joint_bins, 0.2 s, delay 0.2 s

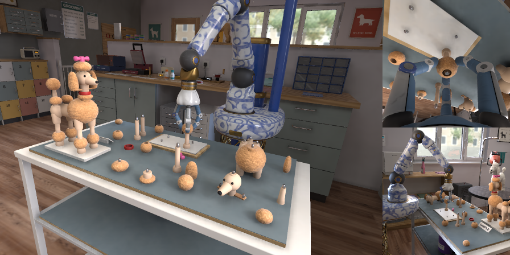R joints 4 21 -14 121 8 40 -114, 426 -104 113, -1 1 -100, 0 100 1, 39, tips 0 -26 146, 24 15 146, -24 14 146. Torso joints 512. Base. Camera 1176 278 385, -85 -42 -31, -45 89 5

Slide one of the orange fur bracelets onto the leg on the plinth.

130 135 131 129 130 121 126 43 128 130 127 127 128 127 130 127 127 128 128 128 128
